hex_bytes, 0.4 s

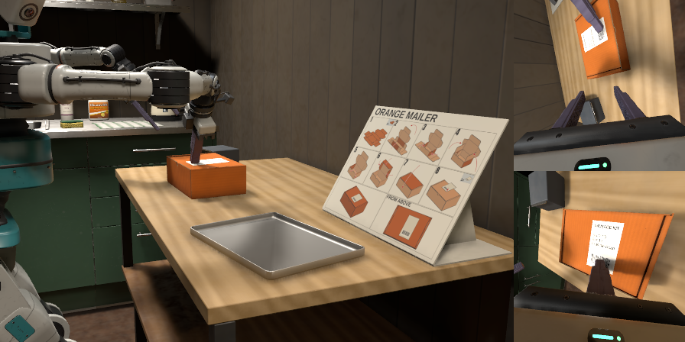R -183 251 1496, -17 86 48, 40 50 -77, 0. L -296 151 1673, 62 78 2, -75 60 -28, 70. Base. Camera 1169, 0 19 98, 100 0 0

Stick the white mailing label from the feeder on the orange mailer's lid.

81772B5787F880B803C3F80080080080080080073C800800800
